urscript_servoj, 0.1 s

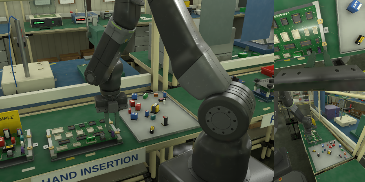R joints -28 42 106 0 32 44, 447 129 73, 0 0 -100, -28 -96 0, 23. Torso joints 497. Camera -296 487 588, 77 -48 -42, -53 -85 -1
servoj([-0.4802, 0.7402, 1.8417, 0.0025, 0.5590, 0.7600])
rq_move(201)
set_torso([0.497])

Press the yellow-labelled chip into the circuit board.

servoj([-0.3857, 0.7285, 1.8977, 0.0026, 0.5159, 0.7966])
rq_move(192)
